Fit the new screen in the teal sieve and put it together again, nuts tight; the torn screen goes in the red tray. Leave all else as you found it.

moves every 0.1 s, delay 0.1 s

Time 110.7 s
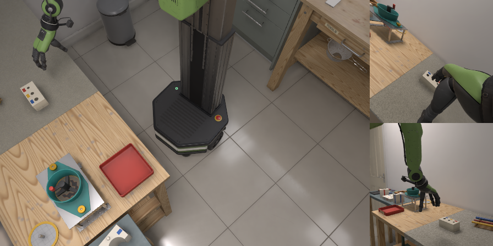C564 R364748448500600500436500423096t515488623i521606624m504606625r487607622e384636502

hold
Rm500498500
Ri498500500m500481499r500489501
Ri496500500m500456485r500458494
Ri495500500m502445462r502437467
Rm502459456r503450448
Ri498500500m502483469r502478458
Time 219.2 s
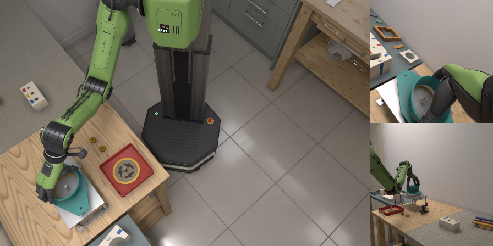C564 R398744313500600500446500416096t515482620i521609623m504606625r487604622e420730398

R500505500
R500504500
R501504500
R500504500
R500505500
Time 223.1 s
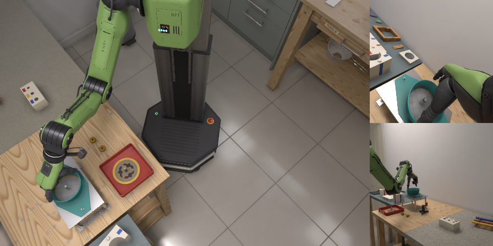C564 R397743313500600500446500416072t515487623i515606623m506544576r489541571e420729398

hold
hold
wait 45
R500498502t500503501i500498501
R501491510500501500500t500511501i500484502
R502484520500504500500t500513501i500482502
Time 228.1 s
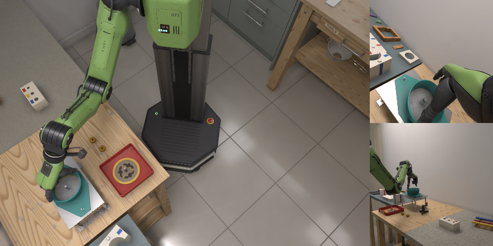C564 R397743313500600500446500416071t515488623i515605624m507543575r490540567e420730398

R503486535500506500500t500513500i500486500
R503494546500508500500t500512500i500488500
R503500552500509500500t500513500i500488500
R504503552501510500500t500513500i500488500
R504509551501510500500t500511500i500495500
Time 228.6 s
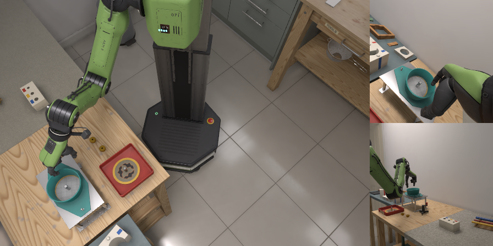C564 R399738332500600499437499423038t515509624i515581625m507543575r490540567e416735409

R504516549501509500500t500499500
R504523547501508500500t500502500i500494500m500500499r500501498
R504526546501507500500i500498500r500500499
R503528544501506500500t500505500
R503531541501504500500i500498500
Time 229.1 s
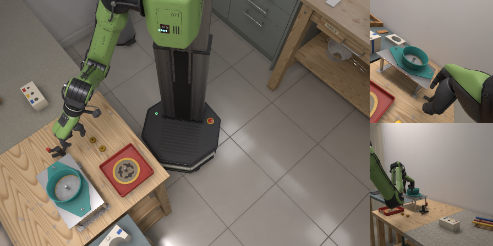C564 R401747357500600499426499433026t515517624i515572625m507543574r490540565e411742434

R503538532501500500500i500501500m500500501
R503544522500495500500
R502548510500491500500
R501548503500489500500
R501541500500491500500
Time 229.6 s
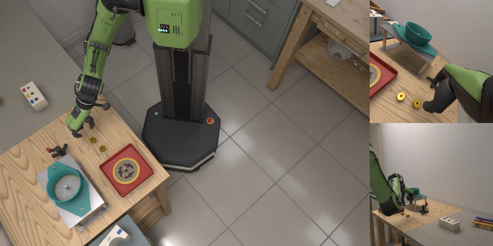C564 R402767372500600500428500431023t515520625i515573625m507543575r490540566e411742460

R501531500500493500500
R500517500
R500506500
hold
hold
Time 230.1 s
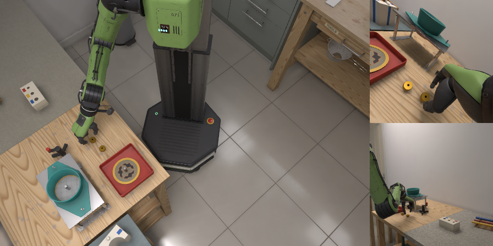C564 R402781372500600500436500424023t515520625i515573625m507543575r490540566e414742465

hold
R501508500500498500500
R501515500500497500500
R501516501500497500500
R501511501500498500500
R501506500
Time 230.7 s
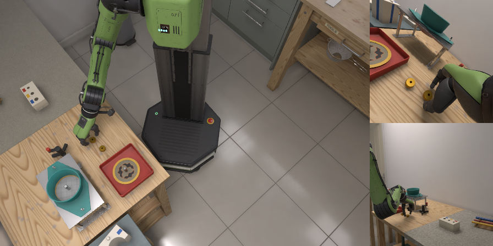C564 R402785372500600500438500421023t515520625i515573625m507543575r490540566e415743466

R500502500
hold
Rt500504500i500496500
Rt500505500i500495500
Rt500505500i500495500
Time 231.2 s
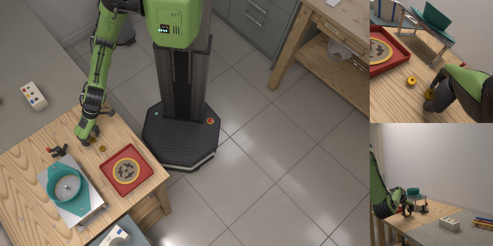C564 R402787372500600500439501421021t515522625i515572625m507543575r490540566e416743466

Rt500505500i500495500
Rt500505500i500495500
Rt500505500i500495500
Rt499505500i500495500
Rt500501499i500498499
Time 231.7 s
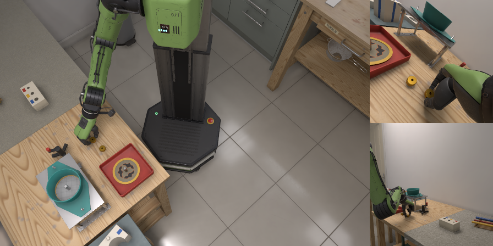C564 R402787372500600500439501421011t515528625i515565626m507543575r490540566e416743466

Rt500505498i501494498m500500499
Rt501509497i502490497m500500497r500500497
Rt501512497i501489497
Rm500500497r500500497
Ri501490497m500500497r500500497
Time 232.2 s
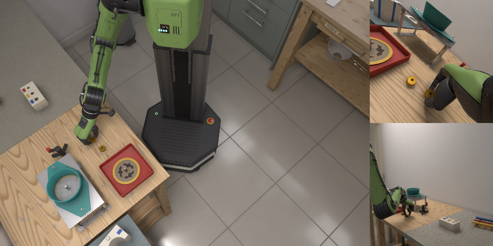C564 R402787372500600500439501421009t515529624i515564625m507544572r490540563e416743466

Rm500500497
Rm500500497r500501497
R500497500
R500485499500502500500m500500497r500501497
R499471497500506500500
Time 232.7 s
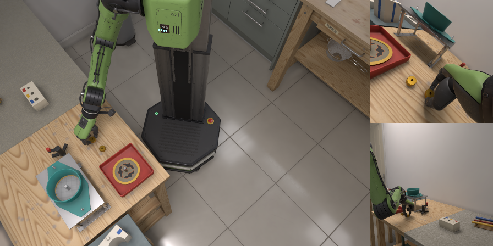C564 R402786372500600501438500421009t515529624i515564625m507544568r490541559e416743466

R496459490500510500500m500500497r500501498
R492453483500512500500
R488451477500513500500m500501497r500501499
R485453473500513500500
R484454472500511500500
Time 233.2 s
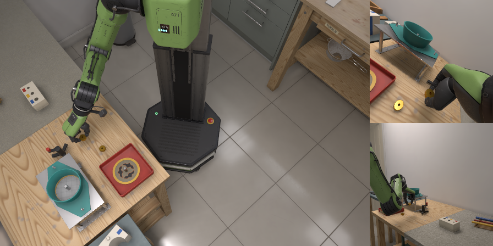C564 R398764365500600500424500434009t515529624i515564625m507544563r490542556e411743453

R483455471501509500500
R481461466501506500500
R478471460
R475484456
R474496456500497500500
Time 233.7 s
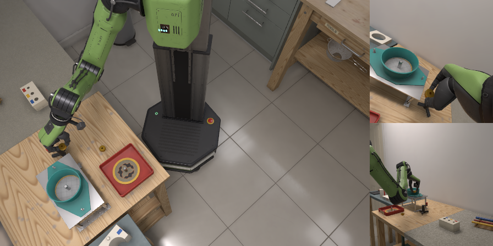C564 R388745347501600501417501444010t515529624i515564625m507545563r490542556e407737425

R479509464499496501500
R486517476499496501500
R493517490
R498512498
R500506501499499500500
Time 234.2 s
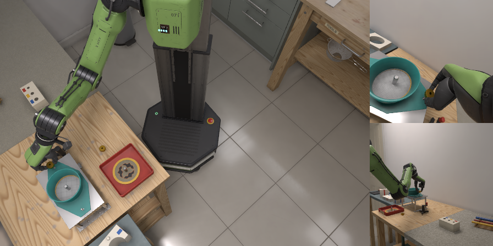C564 R380750333501600501420501440010t515529624i515564625m507545563r490542556e408733414

hold
hold
R500501500500500500500
R500503500
R501504500
R501505500500499500500
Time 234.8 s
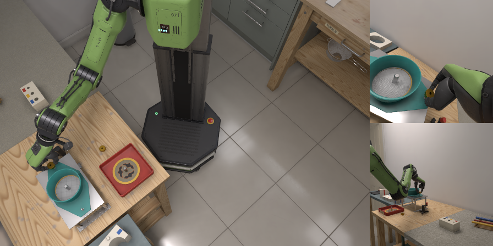C564 R380751333500600500421501439010t515529624i515564625m507545563r490542556e408734415

R500506500
R500506500
R501505500
R501503500
hold
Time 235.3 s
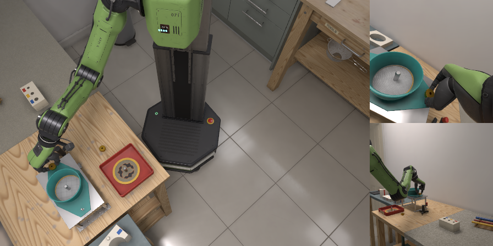C564 R381754333501600500421501438010t515529624i515564625m507545563r490542556e408735416

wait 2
Rt501505499i501494499
R499500499t500499500i500499500
R490500493500501501500t500498500i500501500
R481501486t500498500i500503500
R486501482500499500500t500501499i500505500
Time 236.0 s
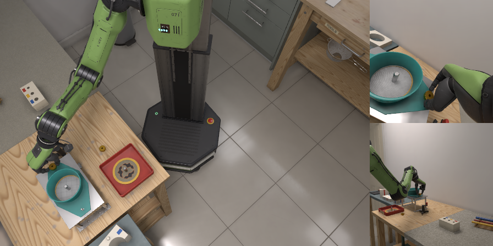C564 R379754332500600500421500439019t515520625i515564625m507545563r490542556e408734415

R493502481499497500500t500505499i500509500m500499503r500499502
R492502481499497500500t502503499i500515500m500499506r500499505
R487502483t503504499i500515500m499500507r500498506
R480501492500502501500t499506499m499500506r500499506
R477501505500506500500t496505499m499500505r500499505
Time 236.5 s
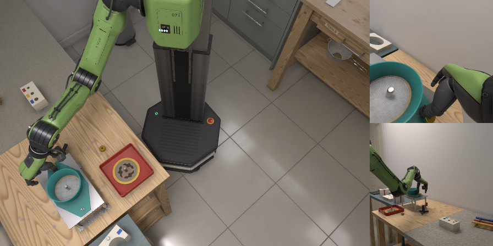C564 R374755323500600500422500437040t519508624i515582625m506544569r490540562e408730408

R481500517500509500500t494503499m500500504
R490500524500509500500t495501500
R505500521t498498500
R515500513500500500500t500497501
R519500500500495500500
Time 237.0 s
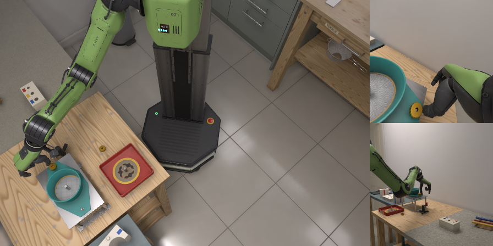C564 R369755331500600500415500447037t514512624i515584625m506544574r490540566e404730413

R517500491500492500500t501498501
R513500485500491500500t503498500
R509500482500493500500t507499500
R500500480500496500500t509503501
R491499482t510508501
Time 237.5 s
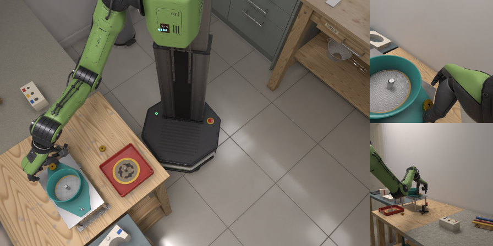C564 R376755327500600501423500437047t511501624i515584625m506544574r490540566e408732412

R481500491499503500500t506512501
R476501503499507500500t501513500
R480500516500510500500t498508500
R489499524500510500500t495503500
R504499521500505500500t495498500
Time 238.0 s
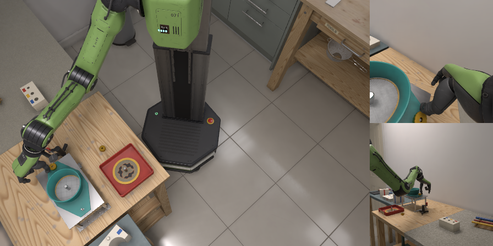C564 R368755327500600500417500445033t521516624i515584625m506544574r490540566e405729409

R515500513500499501500t495495500
R520501501500494500500t497493500
R518500491500492500500t499493500
R513500484500492500500t502493500
R508500481500493500500t506496500
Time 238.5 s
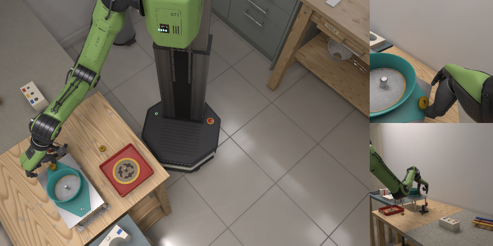C564 R375755330500600500420500440040t509508624i515584625m506544574r490540566e406732414

R500500481500496500500t508501501
R491499483t509506501
R481499491500503500500t506509501
R476500502500507500500t501512501
R479500515499510500500t497512500
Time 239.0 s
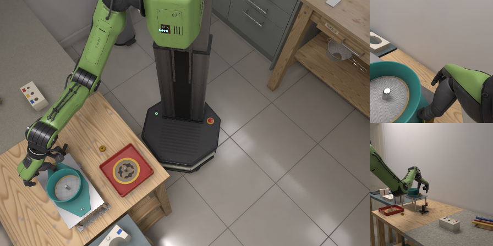C564 R372755323500600500421500438046t524503624i515584625m506544574r490540566e408730408

R487500524500509500500t493509500
R502501523t491502500
R515501515500499500500t491497500
R520500500500494500500t495496500
R518500489500492500500t497494500
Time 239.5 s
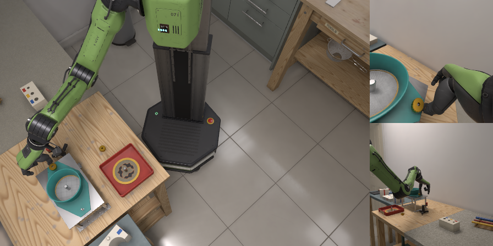C564 R371755332500600500416500445034t514515624i515584625m506544574r490540566e404731414

R512500484500492500500t501494500
R508500482500493500500t506496500
R500499481t510500501
R492499482t512506501
R481499489499503500500t510511501
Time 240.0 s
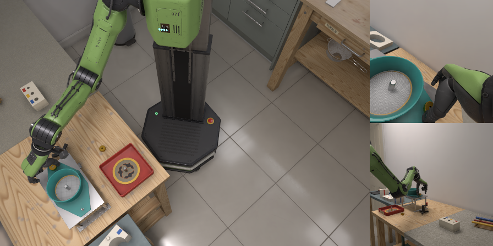C564 R376755326500600501423501436050t513499624i515584625m506544574r490540566e408732410

R475500502500507500500t504513500
R478500516500510500500t499512500
R486500524500510500500t494508500
R502500523500505501500t492502500
R514500515500499501500t493497501
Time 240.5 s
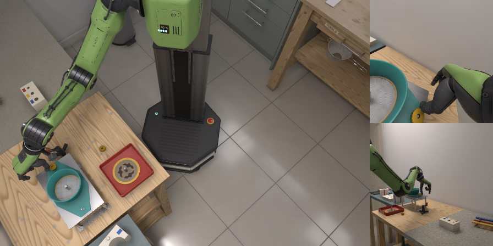C564 R368755329501600500415501447032t520517624i515584625m506544574r490540566e404729411

R519500501500494500500t496495500
R518501491500492500500t498492500
R511500490t501493500
Rt506494501
R501499497500500500500t508498501
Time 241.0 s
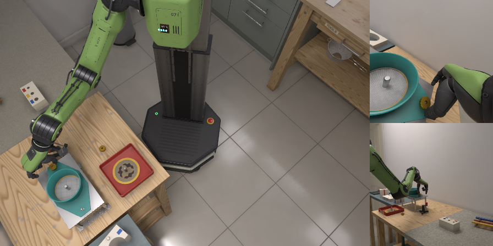C564 R375756330500600500420500440041t508508623i515584625m506544574r490540566e407733414

R500499498t509501501
Rt508503501
Rt507504501
Rt506506500
Rt505507500
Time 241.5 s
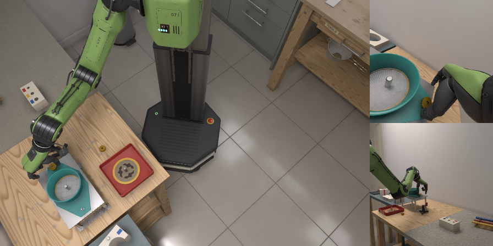C564 R376756330500600500420500439044t515504625i515584625m506544574r490540566e407733413

Rt504507500
Rt503508500
Rt502508500
Rt502509500
R499499494500499500500t501510500
R501499488500496500500
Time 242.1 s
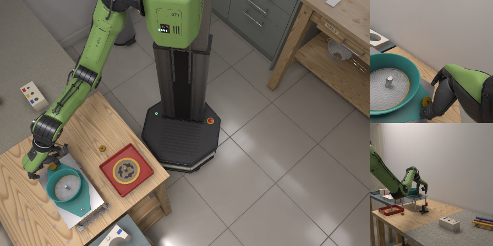C564 R376756330500600500420500439043t517506624i515584625m506544574r490540566e407733413

R499499483499496500500t501511499
R492499481
R483499488500502500500t499512499
R477500499500505500500t497509500
R479500512500508500500t496503500
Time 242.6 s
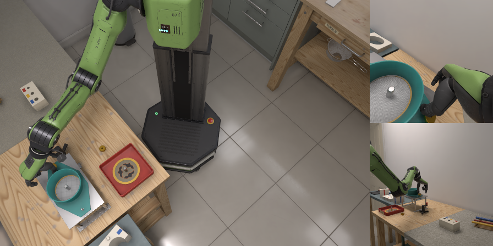C564 R374755323500600500422501437034t519515624i515584625m506544574r490540566e408730408

R486499521499510500500t497496501
R499498522499507500500t498493501
R511500517500501500500t500493500
R518500506500496500500t500495500
R518500494500493500500
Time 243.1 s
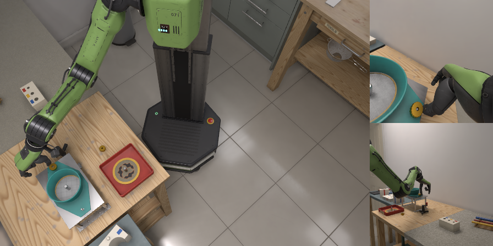C564 R370755332500600500416500446037t515512625i515584625m506544574r490540566e404731414

R515500486500492500500
R510500482500492500500t504499500
R503500481500495500500t507502500
R494499481t509506501
R485499487500502500500t507511501
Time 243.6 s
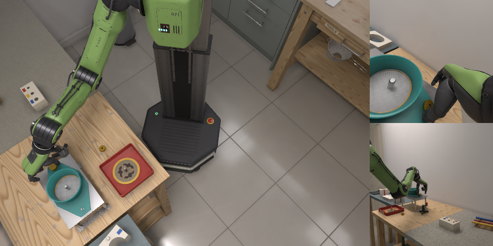C564 R376756327500600500423500436048t512501624i515584625m506544574r490540566e408732411

R478500497500505500500t502513501
R478500511500508500500t498512500
R483500522500510500500
R497500522t495502500
R512500515500501500500t495498500
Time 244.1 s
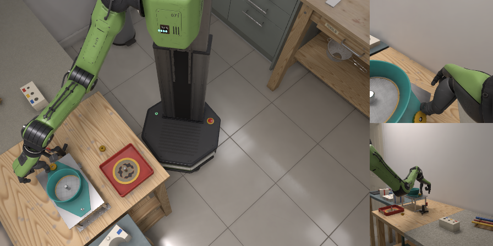C564 R368756327500600500417500445033t520516624i515584625m506544574r490540566e405729410

R518500505500496500500t497495500
R517501498500495500500t498492500
R512500493500495500500t502490500
R510499490500495500500t505492500
R508499488500495500500t507495500
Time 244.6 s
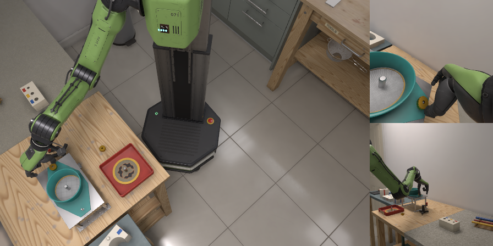C564 R374756331500600500419500441038t509510624i515584625m506544574r490540566e406732414

R506499486499495500500t509499501
R507499488499495500500t508503501
R511500493500495500500t506506501
R510501506500499500500t501505500
R503500521500505500500t498503500
